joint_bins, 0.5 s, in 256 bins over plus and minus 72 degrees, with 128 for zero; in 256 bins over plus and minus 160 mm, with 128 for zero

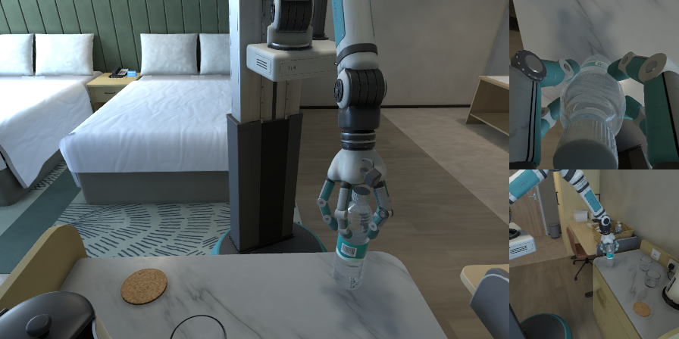R joints 18 46 97 2 19 153, 681 -190 970, 28 -8 -96, -95 -14 -26, 57, tips 0 -36 147, 33 -10 146, 22 29 146, -22 31 146, -34 -10 146. Torso joints 839. Camera 1043 -572 1362, -79 37 -48, 42 91 0

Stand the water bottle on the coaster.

144 122 129 128 134 128 68 128 128 128 128 128 128 128 128 128 128 128 128 128 128 128 128
